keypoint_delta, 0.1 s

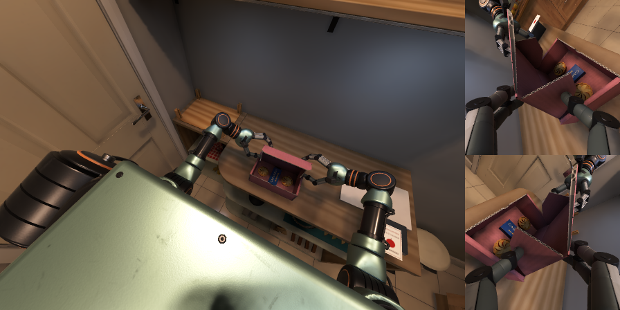R 315 593 311, -68 51 53, -5 -76 65, 59, tips 0 -38 146, 12 38 147, -12 37 147. L 144 593 399, 83 51 -24, -56 76 -33, 58, tips 0 38 145, 12 -38 146, -12 -37 146. Base. Camera 765, 0 85 53, 100 0 0

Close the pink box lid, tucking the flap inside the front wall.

R491517478512496526500491502t500500499i500499500m500500500 L488517480513497525500492501t500500499i500501500m500500500 B500500500
